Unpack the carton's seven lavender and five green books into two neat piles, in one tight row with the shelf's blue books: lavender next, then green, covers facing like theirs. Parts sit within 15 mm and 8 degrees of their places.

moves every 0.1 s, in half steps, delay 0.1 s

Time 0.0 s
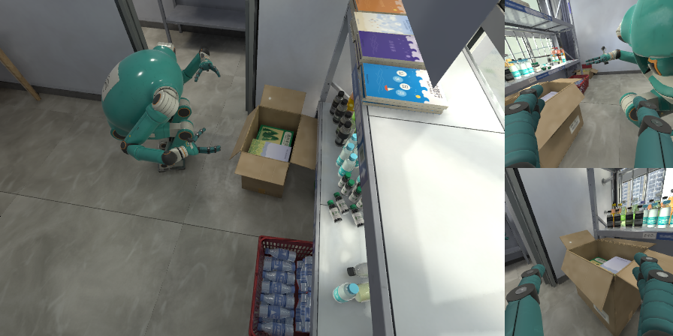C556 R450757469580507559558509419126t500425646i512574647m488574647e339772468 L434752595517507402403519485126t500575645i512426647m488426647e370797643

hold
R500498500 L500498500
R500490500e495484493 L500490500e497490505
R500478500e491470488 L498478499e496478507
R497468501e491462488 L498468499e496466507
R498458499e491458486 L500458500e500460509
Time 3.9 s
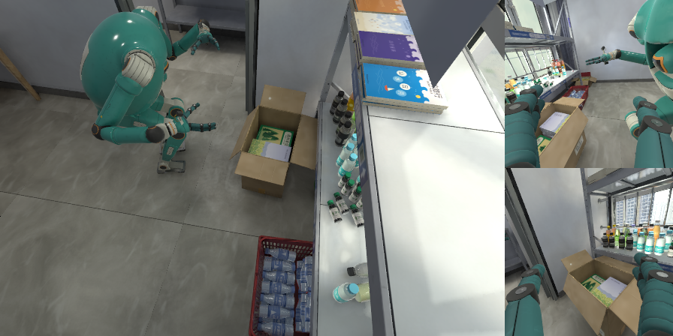C556 R450707460583507556555509417126t500425646i512574647m488574647e333720450 L440702586513507401403520489126t500575645i512426647m488426647e372741641

B509475475
B510472473
B510470470
B510468468
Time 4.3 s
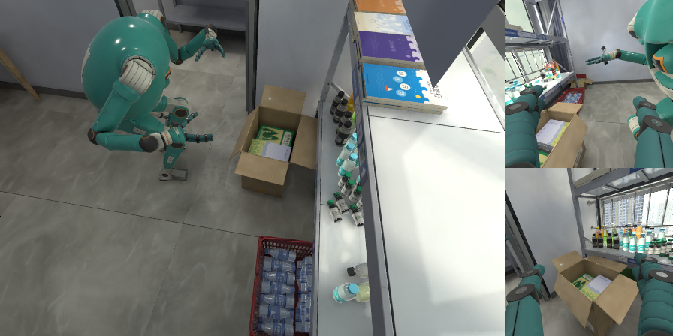C556 R449707442587507549549509413126t500425646i512574647m488574647e331720441 L448702569505507400402520496126t500575645i512426647m488426647e385741629

B511467466
B511465464
B512464463
B512463462
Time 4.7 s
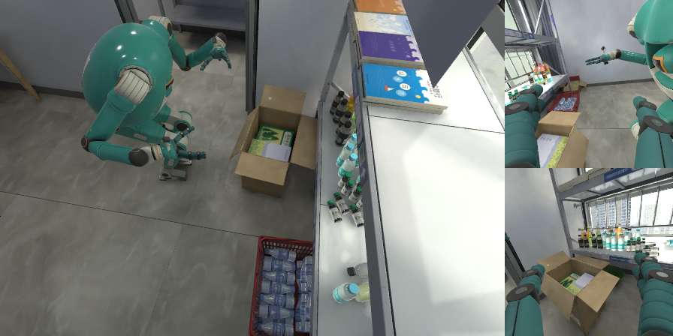C556 R444707416592507538538509408126t500425646i512574647m488574647e326720427 L459702542493507400402519508126t500575645i512426647m488426647e405741606

B513462462
B513461461
B513461461
B512461461
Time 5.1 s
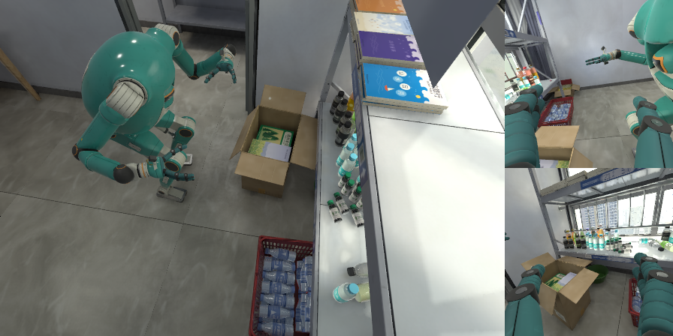C556 R438707393595507529528509404126t500425646i512574647m488574647e323720418 L465702516483507402404520518126t500575645i512426647m488426647e417741589

B512461461
B512462461
B512464463
B512465465
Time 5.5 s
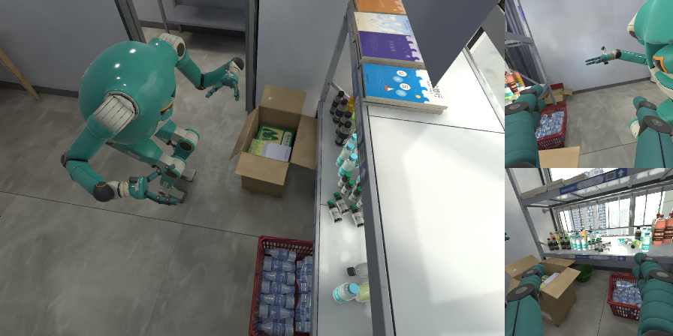C556 R427707367598507517516509402126t500425646i512574647m488574647e316720406 L469702487471507405407520530126t500575645i512426647m488426647e431741565

B511466466
B511468467
B510470469
B509472472
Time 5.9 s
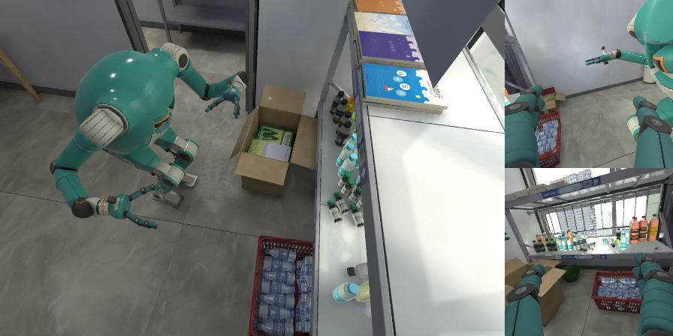C556 R415707346600507506506509401126t500425646i512574647m488574647e309720396 L470702460461507408410520540126t500575645i512426647m488426647e440741542

B508475475
B508478478
B507481480
B506483483
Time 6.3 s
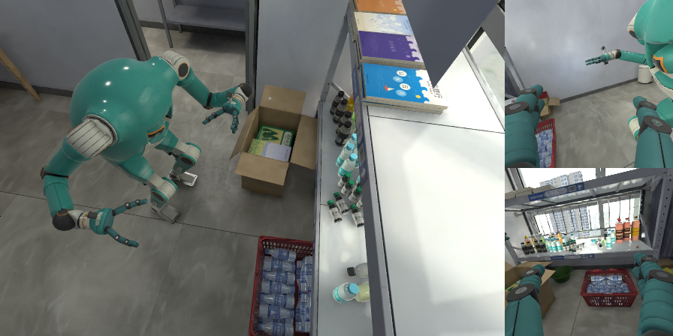C556 R405707331600507499498509400126t500425646i512574647m488574647e303720390 L469702441454507412414520547126t500575645i512426647m488426647e445741525

B505486486
B504490490
B502493493
B501497496
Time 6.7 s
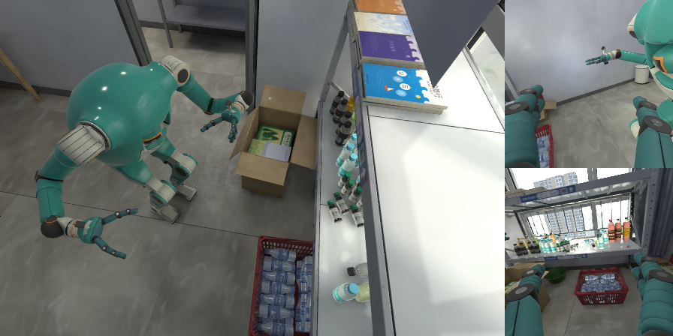C556 R399707323600507494493509401126t500425646i512574647m488574647e300720386 L467702430450507414416520550126t500575645i512426647m488426647e448741515

hold
hold
hold
L498498499
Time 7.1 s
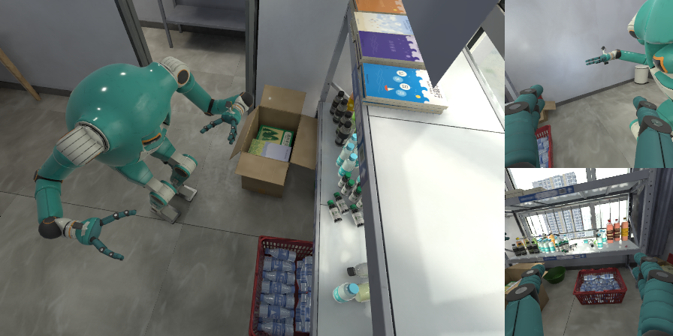C556 R398707322600507493493509401126t500425646i512574647m488574647e299720386 L467702428449507414416520551126t500575645i512426647m488426647e448741513

L498496499500500504500
L497492496502502508500
L496488495504504514500e512492507
L494484494505504516500e516490513
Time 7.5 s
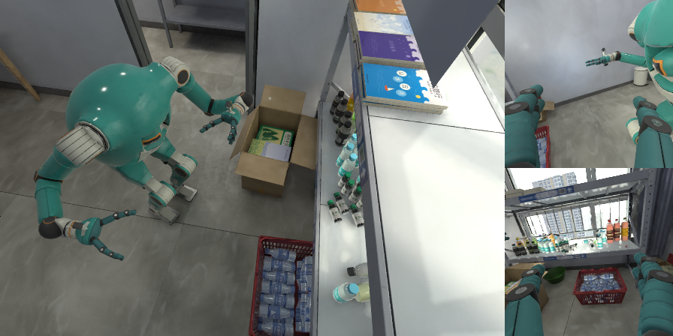C556 R398707322600507493493509401126t500425646i512574647m488574647e299720386 L467701428449506414416517552126t500575645i512426647m488426647e448741513

L490482493506504522500e516490513
L489478492508506527500e517488511
L489474492511506531500e520484513
L488472489512506536500e524482515
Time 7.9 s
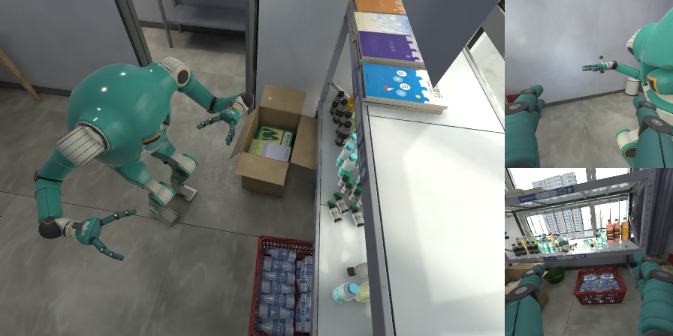C556 R398707322600507493493509401126t500425646i512574647m488574647e299720386 L465696426444500417417497556126t500575645i512426647m488426647e453737516

L488470489515508540500e525480516
L488468489519510544500e528476515
L488468489523510551500e529474518
L489470487525512554500e531472519
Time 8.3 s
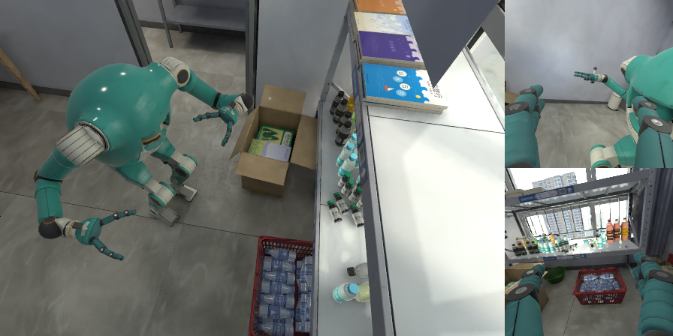C556 R398707322600507493493509401126t500425646i512574647m488574647e299720386 L462689424440494420425469558126t500575645i512426647m488426647e458733519

L490470485530512559500e533468520
L492470485535512562500e532464522
L497474485537512566500e532462522
L503478481542510570500e532458522
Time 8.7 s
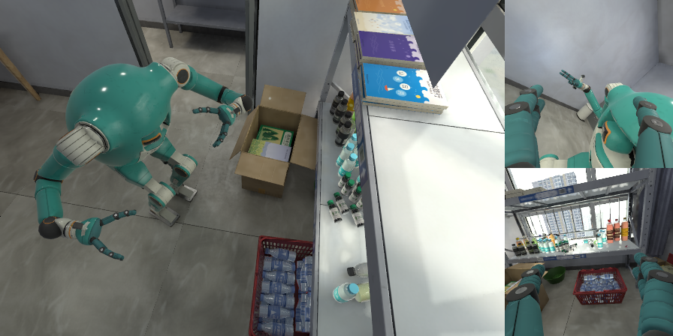C556 R398707322600507493493509401126t500425646i512574647m488574647e299720386 L460681420438483423459424550126t500575645i512426647m488426647e467724525

L507484479546510575500e531456523
L512490477550510577500e531452523
L518498475552506580500e529448522
L525506475555504584500e525446525
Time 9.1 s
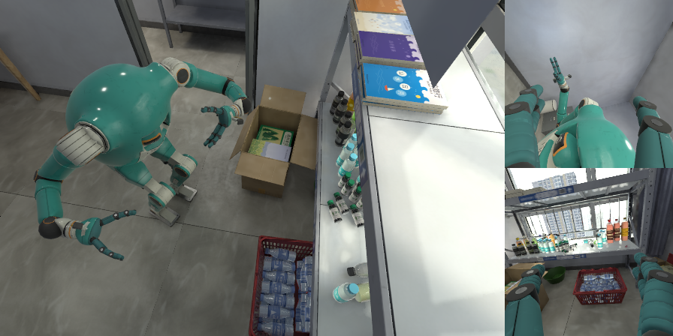C556 R398707322600507493493509401126t500425646i512574647m488574647e299720386 L461678416442477422507403524126t500575645i512426647m488426647e473716528

L531514476556500587500e523444521
L538524475557496588500e522440523
L545536479556492589500
L552546483556488589500
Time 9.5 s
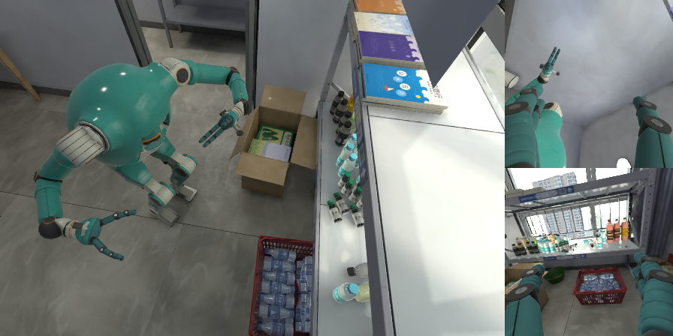C556 R398707322600507493493509401126t500425646i512574647m488574647e299720386 L470682409459480411572434482126t500575645i512426647m488426647e479701534

L558556490555482591500
L562564499554474593500
L567570511551468591500
L570576522548462587500
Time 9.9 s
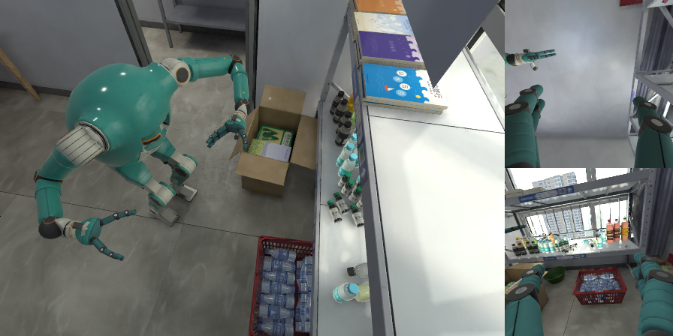C556 R398707322600507493493509401126t500425646i512574647m488574647e299720386 L481693407478495402598497479126t500575645i512426647m488426647e481690538

L572580534545456585500
L571582550540450583500
L569582562536444576500
L567578575534440573500e493440510
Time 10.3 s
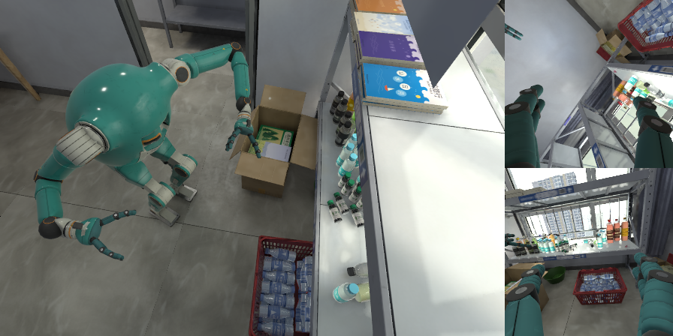C556 R398707322600507493493509401126t500425646i512574647m488574647e299720386 L498711414504523403578560518126t500575645i512426647m488426647e481675541

L563572586530436566500e491438509
Re500498500 L558566595525432559500e488440509
L551560603521432554500e485444510
L545552606517432548500e485450508
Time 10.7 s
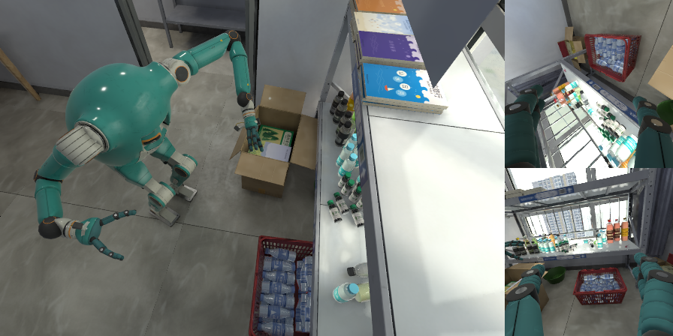C556 R398707322600507493493509401126t500425646i512574647m488574647e299720386 L512729433527553420521578558126t500575645i512426647m488426647e479662544

L537544609517432541500
L528536608515432535500
L521528604513436530500
L515520599510440524500
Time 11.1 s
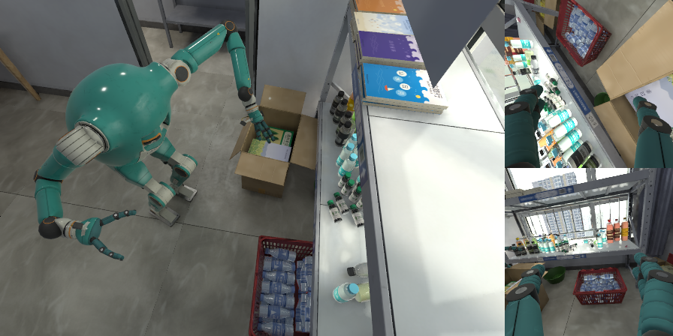C556 R398707322600507493493509401126t500425646i512574647m488574647e299720386 L521740457541573446463568563126t500575645i512426647m488426647e475652546

L511516594507444520500
L506512585508450515500
L502508576507456513500
L499506565506462510500e486484504
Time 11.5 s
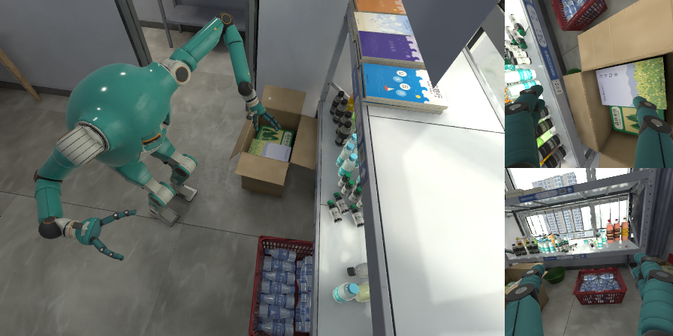C556 R398707322600507493493509401126t500425646i512574647m488574647e299720386 L524744478546583470429555544126t500575645i512426647m488426647e472645546

L498502554505468507500e488492505
L499500540504476505500
L498502529503484504500
L498502517501490503500
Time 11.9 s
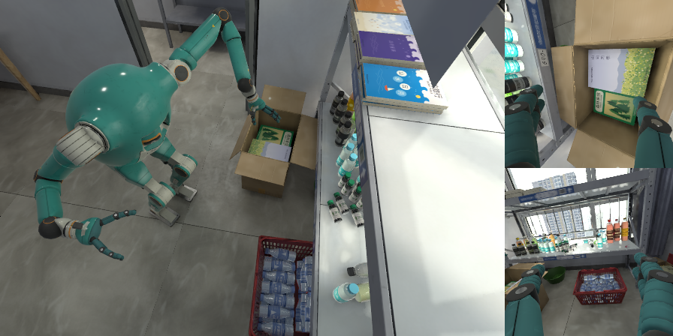C556 R398707322600507493493509401126t500425646i512574647m488574647e299720386 L523745491547587484417549527126t500575645i512426647m488426647e469641547

hold
hold
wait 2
L486520506503500504500t500497500i500503500m500503500
L471540512505500507500t500496501i500503501m500503501
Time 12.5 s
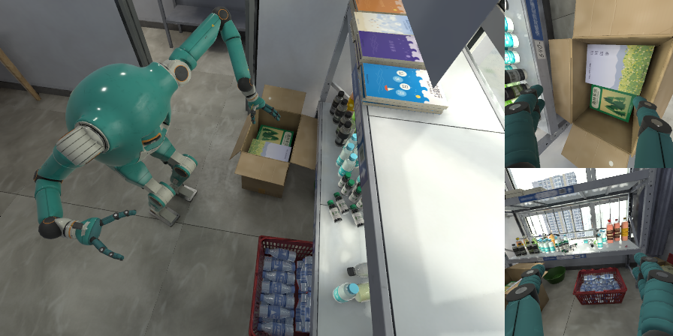C556 R398707322600507493493509401126t500425646i512574647m488574647e299720386 L523745493546588487415548523126t500575645i512426647m488426647e469641547

L467546514504500509500t500487504i500510503m500510503
L474538511502500508500t500496501i500503501m500503501
L482526508502500505500t500491502i500508502m500508502
L488516505t500503499i500498499m500498499
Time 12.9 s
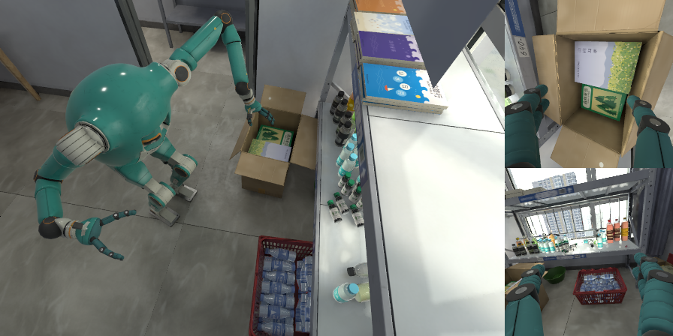C556 R398707322600507493493509401126t500425646i512574647m488574647e299720386 L517754496541591489413542524116t500566648i512433649m488433649e470644547

Lt500507498i500496498m500496498
L497502501499500502500i500494498m500494498
L500500500t500504498
hold
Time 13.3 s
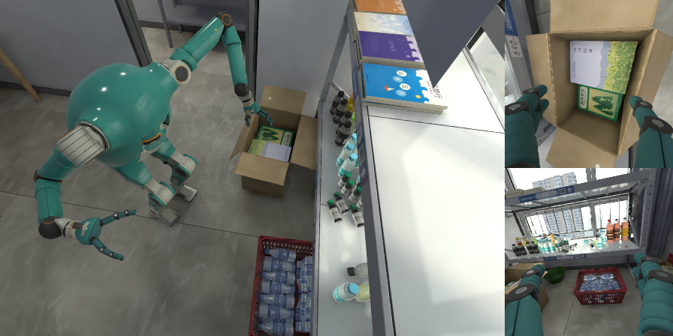C556 R398707322600507493493509401126t500425646i512574647m488574647e299720386 L515756496539591489412541525123t500571647i512431647m488431647e471645547

hold
L513542484502502505500
L525582470505502512500
L524598472504502514500
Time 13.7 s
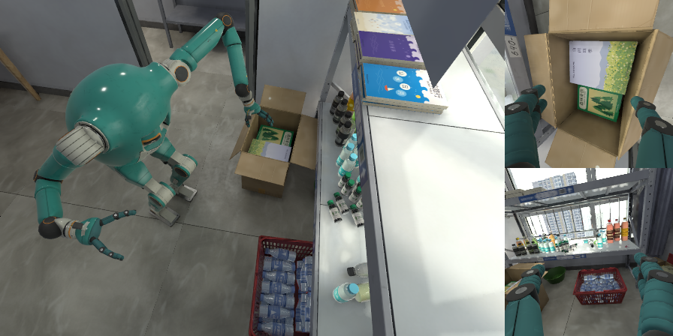C556 R398707322600507493493509401126t500425646i512574647m488574647e299720386 L516759495538592490412539525125t500572646i512429647m488429647e473649547

L519596478503504511500
L511596488504502509500
L507594495502500508500e521576473
L505586498502500505500
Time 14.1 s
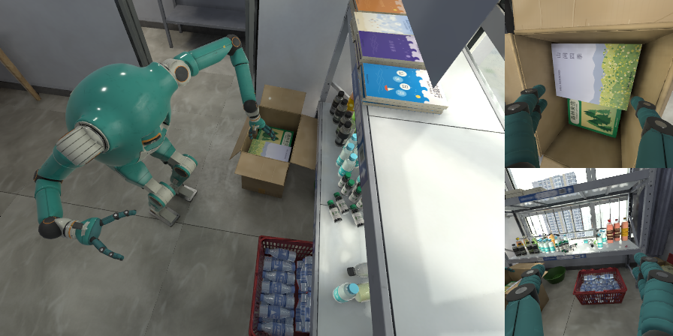C556 R398707322600507493493509401126t500425646i512574647m488574647e299720386 L520781490529595492409530527125t500572646i512429647m488429647e480672543

L504572497502502505500
L500550500
L502528501
L501514503
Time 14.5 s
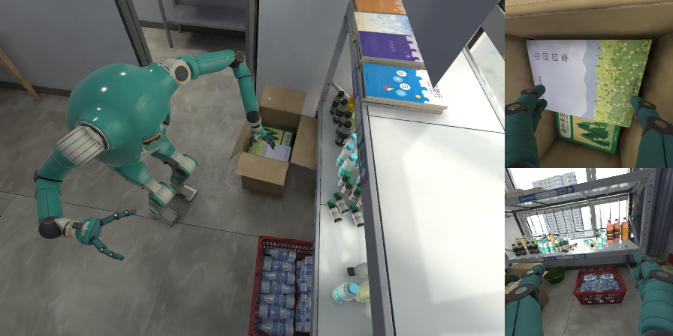C556 R398707322600507493493509401126t500425646i512574647m488574647e299720386 L521797490525597493408526528125t500572646i512429647m488429647e483684538

hold
L500500500
hold
hold
L488514505502498508500
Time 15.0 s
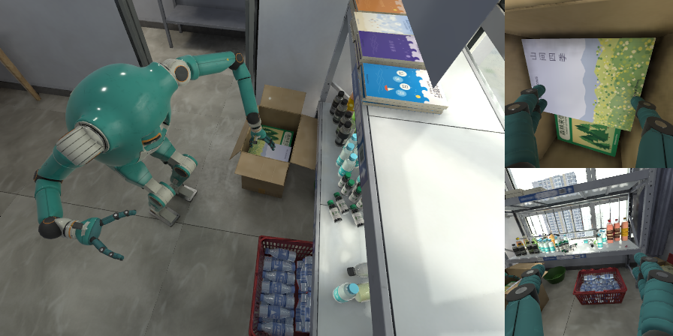C556 R398707322600507493493509401126t500425646i512574647m488574647e299720386 L521799490525597493408526528125t500572646i512429647m488429647e483685538

L475530512504498514500
L471536512506500514500
L472534510506500514500
L483530507503500511500
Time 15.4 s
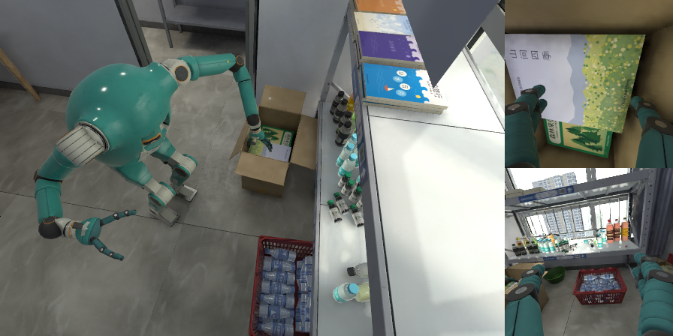C556 R398707322600507493493509401126t500425646i512574647m488574647e299720386 L516804492517598496406518528125t500572646i512429647m488429647e483688536

L486530506502500508500t500503499
L488524505t500506498
L492516502500500500500t500508498
L504508500497500494500t500510497
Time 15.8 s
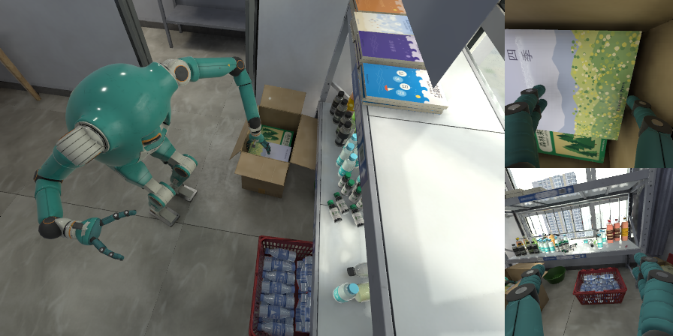C556 R398707322600507493493509401126t500425646i512574647m488574647e299720386 L515809492512599497405512529120t500566648i512429647m488429647e484692534

L513502498496500486500t500510497
L513498498t500507497
L504500497t500502498
L491506504501500503500t500497501
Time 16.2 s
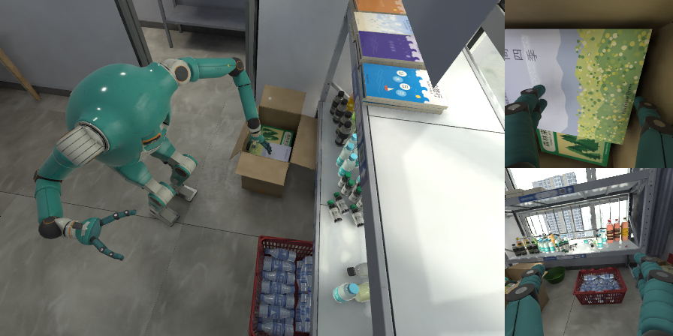C556 R398707322600507493493509401126t500425646i512574647m488574647e299720386 L517810492517598496406518528126t500576644i512429647m488429647e483693534

L480512507503500511500
L481518506503500511500t500498501
L486524504t500502499
L489530503e502516488
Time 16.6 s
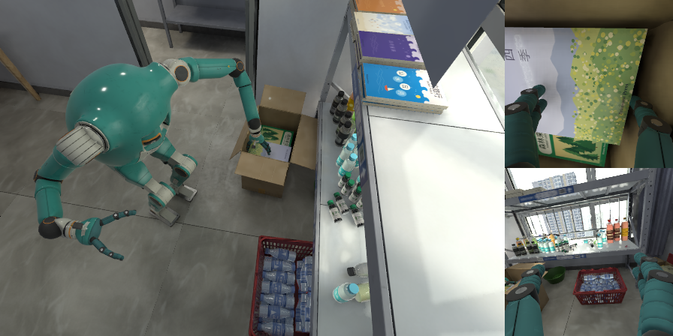C556 R398707322600507493493509401126t500425646i512574647m488574647e299720386 L515812493512599497405513528122t500568647i512429647m488429647e483694533

L491530504t500506497e502518488
L499522502499502490500t500507496m500501500e493516501
L507514499496502482500t500508497i500503501e483516514
L515504497495500484500t500507497e484514512
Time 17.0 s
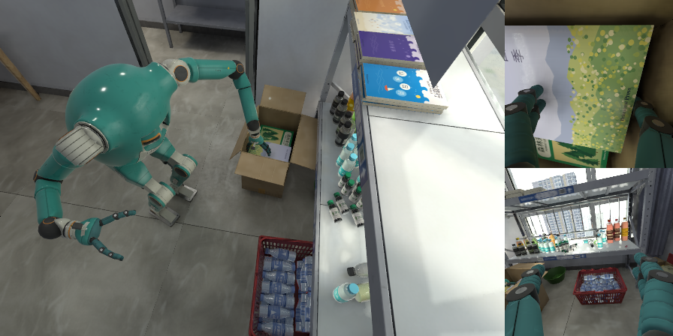C556 R398707322600507493493509401126t500425646i512574647m488574647e299720386 L516814492517598495406518529125t500570646i512427646m488428646e483696532

L521502495494500486500e490510506
L523502494496500486500t500498501
L521502495497500489500t500493503
L503504499498500495500t500488506
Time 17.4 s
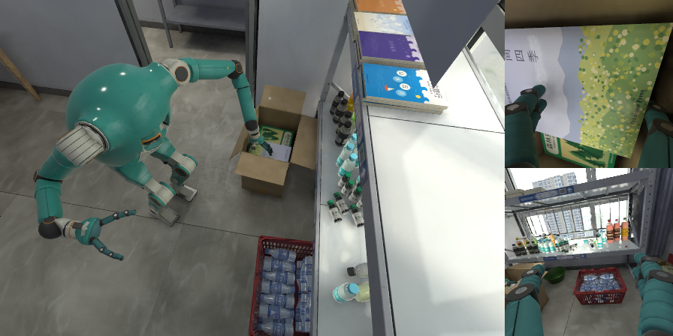C556 R398707322600507493493509401126t500425646i512574647m488574647e299720386 L519814492525597493407526528126t500583640i512429647m488429646e481696534

L486506506501500503500t500485507
L480510507503500511500t500484507
L483514507504500514500t500487505
L488518505504500509500t500491503
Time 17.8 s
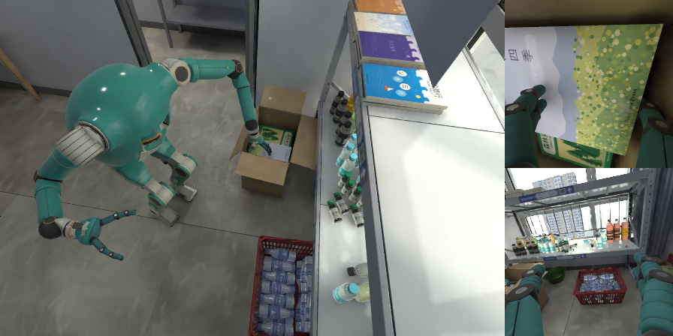C556 R398707322600507493493509401126t500425646i512574647m488574647e299720386 L517814492520598494406521528126t500574645i512429647m488429646e482696534

L494520503502502501500t500494502i500501500
L502516501498502492500
L510510499495500484500t500496501m500503501
L519504494492500477500i500503501
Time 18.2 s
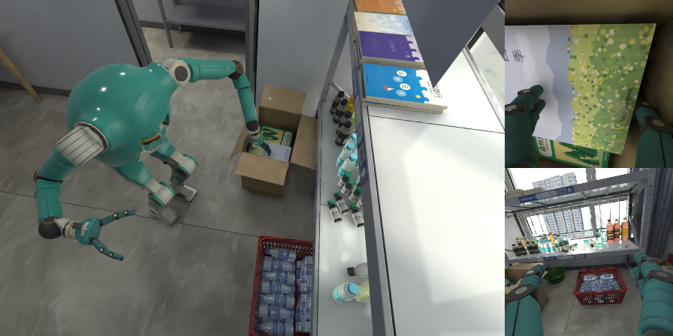C556 R398707322600507493493509401126t500425646i512574647m488574647e299720386 L516814492518598495406519528126t500571646i512427646m488427646e482696533

L527500492492502473500t500494502i500501501
L533496488491502470500t500490503m500500501
L538494489491500470500t500485505m500499500
L533498490492500477500t500480508
